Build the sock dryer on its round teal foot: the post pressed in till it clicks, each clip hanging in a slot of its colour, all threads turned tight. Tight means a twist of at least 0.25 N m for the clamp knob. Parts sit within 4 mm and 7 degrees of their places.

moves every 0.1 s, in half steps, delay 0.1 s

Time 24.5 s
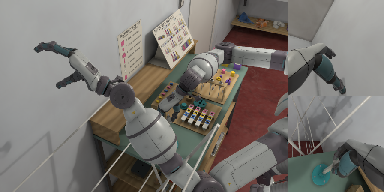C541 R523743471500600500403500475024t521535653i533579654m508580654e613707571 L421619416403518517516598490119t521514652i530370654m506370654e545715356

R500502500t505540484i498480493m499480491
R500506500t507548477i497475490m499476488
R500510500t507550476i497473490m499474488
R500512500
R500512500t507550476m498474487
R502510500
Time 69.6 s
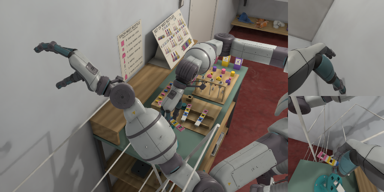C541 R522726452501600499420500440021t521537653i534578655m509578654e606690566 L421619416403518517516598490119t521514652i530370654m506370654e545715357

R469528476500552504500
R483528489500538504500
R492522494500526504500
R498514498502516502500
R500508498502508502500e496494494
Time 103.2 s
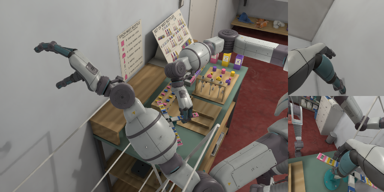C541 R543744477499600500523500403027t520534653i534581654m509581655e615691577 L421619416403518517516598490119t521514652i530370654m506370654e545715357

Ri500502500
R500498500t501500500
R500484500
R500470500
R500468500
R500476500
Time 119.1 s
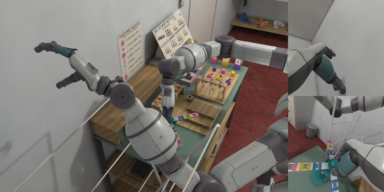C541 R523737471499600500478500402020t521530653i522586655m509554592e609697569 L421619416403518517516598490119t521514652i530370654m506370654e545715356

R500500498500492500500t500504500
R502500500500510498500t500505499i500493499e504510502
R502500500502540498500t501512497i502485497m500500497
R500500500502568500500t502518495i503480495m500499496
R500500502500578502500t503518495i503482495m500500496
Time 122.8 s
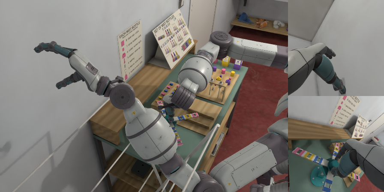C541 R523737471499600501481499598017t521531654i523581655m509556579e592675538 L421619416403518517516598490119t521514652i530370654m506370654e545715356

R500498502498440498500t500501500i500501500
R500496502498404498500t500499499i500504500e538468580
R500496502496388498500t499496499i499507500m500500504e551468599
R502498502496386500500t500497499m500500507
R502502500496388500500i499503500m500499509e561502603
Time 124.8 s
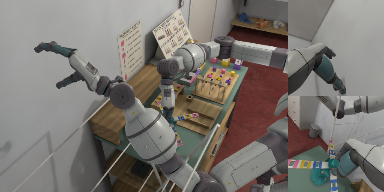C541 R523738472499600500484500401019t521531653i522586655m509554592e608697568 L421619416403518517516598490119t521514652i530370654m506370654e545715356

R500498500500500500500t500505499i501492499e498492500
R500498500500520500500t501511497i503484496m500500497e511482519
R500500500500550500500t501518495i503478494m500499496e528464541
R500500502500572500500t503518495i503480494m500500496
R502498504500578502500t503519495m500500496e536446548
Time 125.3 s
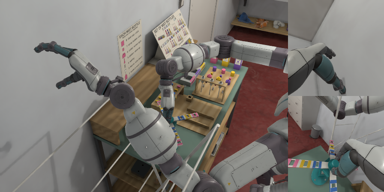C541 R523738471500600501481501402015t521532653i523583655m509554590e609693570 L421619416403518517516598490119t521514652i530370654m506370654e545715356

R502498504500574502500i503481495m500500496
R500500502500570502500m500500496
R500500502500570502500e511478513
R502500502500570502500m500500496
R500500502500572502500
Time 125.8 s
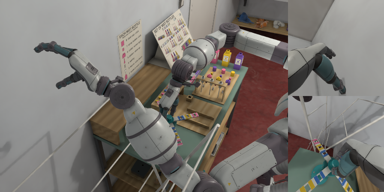C541 R523737471500600501423501436015t521533653i523583655m509554584e615681577 L421619416403518517516598490119t521514652i530370654m506370654e545715356

R500500502500576500500
R500500502502582500500m500501498
R500500502502588500500
R502500502502596500500
R502500502504604500500m500501499e444484417
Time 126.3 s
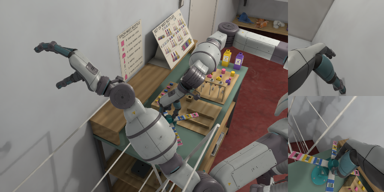C541 R523737472500600499400501504016t522533653i523583655m509555580e610678571 L421619416403518517516598490119t521514652i530370654m506370654e545715356

R500500502504608500500
R500498500504610500500e445486401
R500498500504606498500e449490399
R500498500504600498500t502518496i502484496e459474404
R500498502504574498500t501508498i501493498
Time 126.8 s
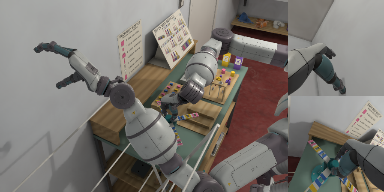C541 R523738472499600499448501585017t522531653i524582655m509556579e596676548 L421619416403518517516598490119t521514652i530370654m506370654e545715356

R500498502504542498500t501500500i500501500e484492457
R502500502502514498500t501500500
R500500502500492500500i500501500
R498498502498456500500t501501500i500501500
R498496502498416498500t501500500i500502500e531468566
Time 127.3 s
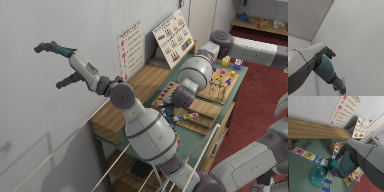C541 R524737472500600500479500598020t522528654i524583655m509556579e593674539 L421619416403518517516598490119t521514652i530370654m506370654e545715356

R500496502498392500500t500497499i499505500
R502498502498386500500e553480599
R502500502498388500500t500497499
R498498500496390500500t499500500m500499506e559506595
R498500498494396500500m500498509
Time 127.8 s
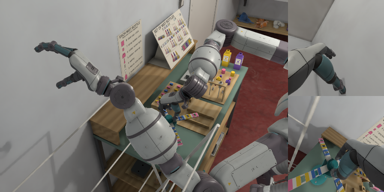C541 R523737472501600502410500544026t522525653i523588655m509556579e604668560 L421619416403518517516598490119t521514652i530370654m506370654e545715356

R498498498494406502500t499502501m500498509e549508567
R500500500496414500500m500500507e539500550
R500496500496422500500t500501500m500501505
R500500498496428500500
R498500498496432500500e509534516
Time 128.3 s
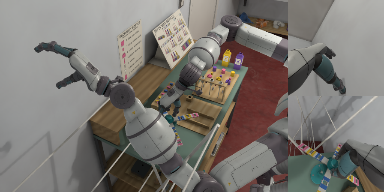C541 R523737472501600502408501462024t521527653i523588655m509554591e614670575 L421619416403518517516598490119t521514652i530370654m506370654e545715356

R498500500496434500500
R498500498496434500500m499500501
R498500496496432500500e487582489
R498500498496430500500t500502500i500498500m500500501e477610473
R500504500498424498500t500505500i500495500e468602454
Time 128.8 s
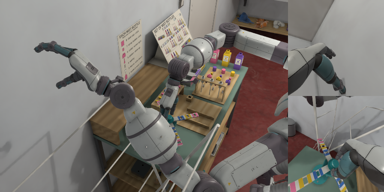C541 R523737471499600501447501415024t521527653i523588655m508554593e613683576 L421619416403518517516598490119t521514652i530370654m506370654e545715356

R500504498498422498500i500495500
R498500496498444500500t500504500i500499500
R498498498500474500500t500504500i500501500
R502500500t500502499i501495499
R502500500502512500500t500509498i501488498m500500497e504508504
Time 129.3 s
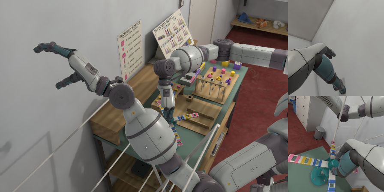C541 R523738471500600499497499400017t522532653i523585655m509554593e607698566 L421620416403518517516598490119t521514652i530370654m506370654e545715356

R500500500500544500500t501515496i502482495m500499496
R500500500500570500500t502517496i503482495m500499496
R500498504500578500500t503519495i503483495m500500496e533464550
R500498504500576500500m500500496
R500498502500574502500m500500496e522446531
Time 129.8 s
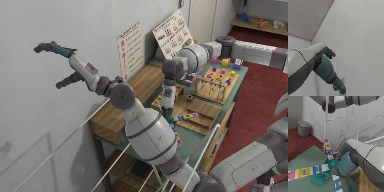C541 R523738471501600500456501410014t521533653i524582654m509554588e612696573 L421619416403518517516598490119t521514652i530370654m506370654e545715356

R500498502500572502500m500500496e515440521
R502500504500572502500
R500500504502572502500m500500496
R500498504502574500500
R500500502502580500500e475474471
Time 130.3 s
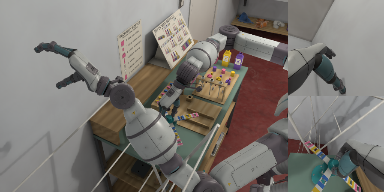C541 R523738471500600500410500457014t521534653i524582654m509554582e615684577 L421619416403518517516598490119t521514652i530370654m506370654e545715356

R500500502502588500500m500501498
R502498502502596500500e453476436
R500498502504604500500
R500498502504608498500e441494407
R502498502502610498500e443464397
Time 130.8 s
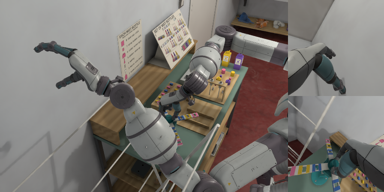C541 R523738472500600499408500539014t522533653i524581654m509555579e605680564 L421619416403518517516598490119t521514652i530370654m506370654e545715356

R500498502504606498500e451450397
R500498502504600498500e459478406
R502496502504574498500e472492430
R502496502502534498500t503519495i501485496m500501500
hold
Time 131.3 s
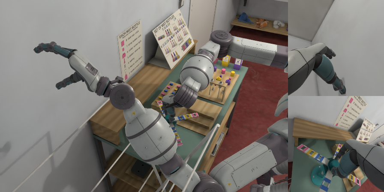C541 R523738471500600500474500596015t521532653i524581654m509555579e593675541 L421620416403518517516598490119t521514652i530370654m506370654e545715356

hold
R502498502500500500500
hold
hold
hold
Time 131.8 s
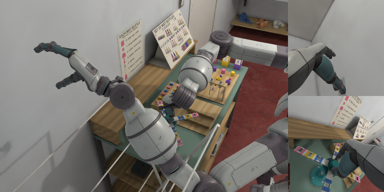C541 R523738471500600500478499597015t522532653i523580654m509556579e593674539 L421619416403518517516598490119t521514652i530370654m506370654e545715356

hold
R502498502498506500500t501511498i501492498e498496496
R500498502500512500500t500501500i500499500e500486494
R500498502500502500500t500499500i500501500
R500498502498482498500
R500498504498442498500i500501500e522474547
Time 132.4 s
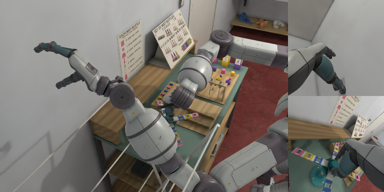C541 R523738472499600501482499598018t522530653i523581655m509556579e593672538 L421619416403518517516598490119t521514652i530370654m506370654e545715356

R500496502498408500500t500500499i500501500
R502496502498390500500t499497500i499504500e549474597
R502498502498386500500
R500500500496388500500t500498500e559500601
R500502498496392500500t499500500i500502500m500499504
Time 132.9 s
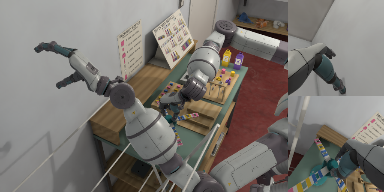C541 R523737472500600502417499556023t522527653i522585654m509556579e602667556 L421619416403518517516598490119t521514652i530370654m506370654e545715356

R500500498496400500500i500502500m500500507e552520579
R500500500494408500500t499501500i500502500m500500507
R500500498494416500500m500500507e535526550
R498500498496424500500m500499506
R498498498496430500500m500499505
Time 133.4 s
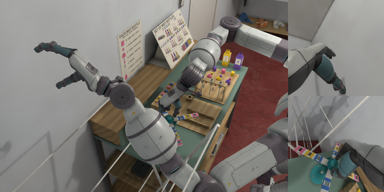C541 R523737472500600502404501471024t522527653i522588655m509555587e613671574 L421619416403518517516598490119t521514652i530370654m506370654e545715356

R498500496496432500500m500500503e507532512
R498500498496432500500
R500500498496430500500
R500504498496430500500e483598483
R498502498496428500500t500504500i500497500e474604467
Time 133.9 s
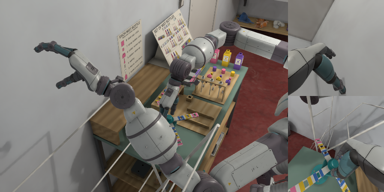C541 R523737472500600501440501420024t521527653i522588655m509554592e614680576 L421619416403518517516598490119t521514652i530370654m506370654e545715356

R500506498498422498500t500505500i501494500
R500502496498428500500t500505500i500496500
R500500496500454500500t500504500i500501500
R500498498500482498500t500504500
R500498500500500498500t500503499i500496499
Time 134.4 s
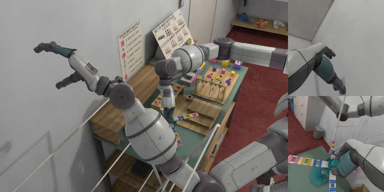C541 R523738471499600500496500400018t522532653i523585655m509554592e607697566 L421620416403518517516598490119t521514652i530370654m506370654e545715356

R500500500500520500500t500509498i501488498m500500497e509486516
R500500500502550500500t501516496i503482496m500499496e526462541
R500500502502572500500t502518495i503483496m500500496
R500500502500576502500t502518495i502483496m500500496e534448546
R500500502498574502500t502518495m500500496
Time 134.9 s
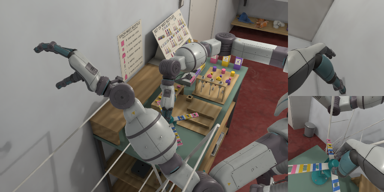C541 R523738471501600501467501406014t521534653i524583654m509554589e611691572 L421619416403518517516598490119t521514652i530370654m506370654e545715356

R500500502500570502500m500500496
R500500502500568500500m500500496e511478513
R500500502500570500500e504496504
R500500504502572502500m500500496
R500500504502576502500
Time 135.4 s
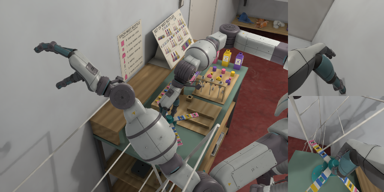C541 R523738471501600499416500446014t522534653i523583654m509554582e615682577 L421619416403518517516598490119t521514652i530370654m506370654e545715356

R500500502502582500500
R498500502502588498500m500501499e462478452
R500500502502596498500
R500500504504606500500e444482417
R500500502504610500500
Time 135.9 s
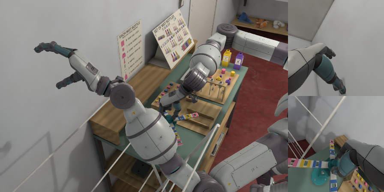C541 R523738471500600499402500522015t523534653i523582654m509555579e607678568 L421619416403518517516598490119t521514652i530370654m506370654e545715356

R500500502504608498500e445488401
R502498502502604498500e451480401
R502498502504600498500t500517496i502487497e459470404
R502498502504576498500t500508499i501494499
R502498502502542498500t500501500i500501500
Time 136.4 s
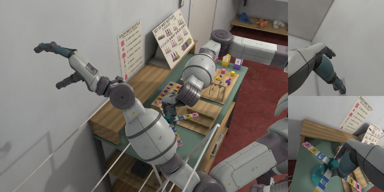C541 R523738471499600499464500593016t522532653i523581654m509555579e594675543 L421620416403518517516598490119t521514652i530370654m506370654e545715356

R502500504500512498500t501500500
R502500504500492498500i500501500
R500498502500456498500t501501499i500501500e514474531
R498496502500416500500t500500499i499503500
R500496502498392500500t499498499i499504500e545464590
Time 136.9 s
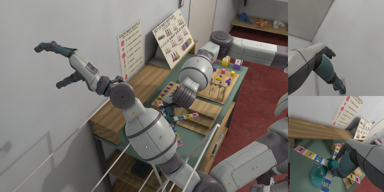C541 R523738472500600500469500595020t523529654i523582655m509555579e594673541 L421619416403518517516598490119t521514652i530370654m506370654e545715356

R502498502496386500500
R502500502496388500500t499498500i500502500e559498603
R500500500496390500500t500499500m500499503
R498498498496396500500t499500500i500502500m500500507e554516581
R500500498496406500500m500500507e549506567
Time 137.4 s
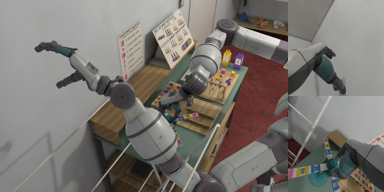C541 R523737472501600501403500525024t522526653i522587655m509555580e607670565 L421619416403518517516598490119t521514652i530370654m506370654e545715356

R500500498496412502500m500500508e539500550
R500500498494420502500m499500507
R498496498494428500500m499500505
R500500498496432500500t500501500e509534516
R498500500496432500500m500500501
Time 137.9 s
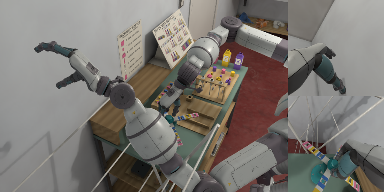C541 R523737472500600501413501451025t522526653i522589655m508555592e615672576 L421619416403518517516598490119t521514652i530370654m506370654e545715356

R498500498496432500500
R500500496498432500500e487578487
R500502496498430500500t500501500i500499500m500500501e477606471
R500504498498424500500t499505500i500495500e468598454
R500504498498422500500t499508500i500496500
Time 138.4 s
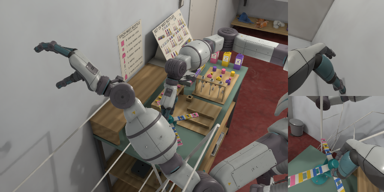C541 R523737471500600501459500409024t522527653i523589655m508554592e612690574 L421619416403518517516598490119t521514652i530370654m506370654e545715356

R498500498498444500500t500504500i500496500
R498500498500474498500t500503500i500501500
Rt500503499i500495499m500500499
R502498500500512500500t501510497i502488497m500500496e504510504
R500500500500544500500t501517495i503481495
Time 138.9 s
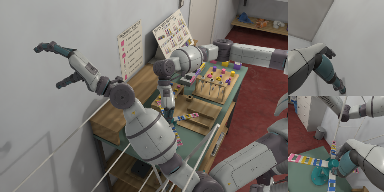C541 R523738471500600500498500400017t521532653i522586655m508554593e607699565 L421619416403518517516598490119t521514652i530370654m506370654e545715356

R500500500502570500500t502517496m500500496
R502498502502578502500t503517496m500500496
R502498502500576502500i502484496m500500496e530462542
R500498502498574502500m500500496e522446533
R500500502500572502500m500500496e513438521
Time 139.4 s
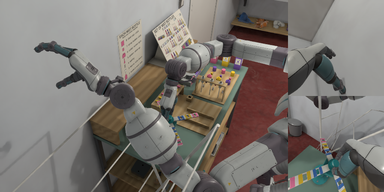C541 R523738471501600501444501417015t520534652i523583654m508555586e613695575 L421619416403518517516598490119t521514652i530370654m506370654e545715356

R500500502500572502500
R500500502500572502500t504517496m500500496
R500500502502574502500
R500500502502580500500e477474473
R500500502502586500500m500501499
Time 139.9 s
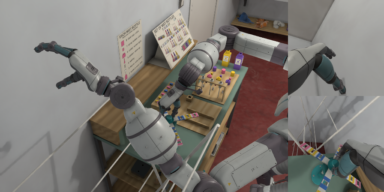C541 R523738472500600500405500470015t521534653i523583654m509555580e613684576 L421619416403518517516598490119t521514652i530370654m506370654e545715356

R500500502502594500500e455482440
R500500500502604500500
R500500500504610500500e441492407
R500500500504610498500e443458397
R500498500504606498500e449448395
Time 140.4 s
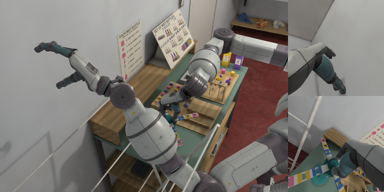C541 R523738472500600498418501557016t521533653i523582654m509556579e602681559 L421619416403518517516598490119t521514652i530370654m506370654e545715356

R500498500504602498500e459464404
R500498502504574498500i501487497e472472426
R500498502504534498500
R500498504
Rt505519495
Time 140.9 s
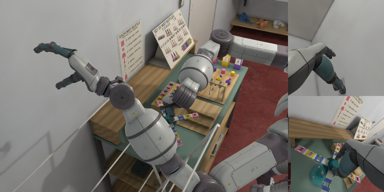C541 R524738471500600500477500597016t520532653i523582654m509556579e593673540 L421619416403518517516598490119t521514652i530370654m506370654e545715356

R500500502500500500500
hold
hold
hold
hold
R500500504500508498500t502510498i501493498
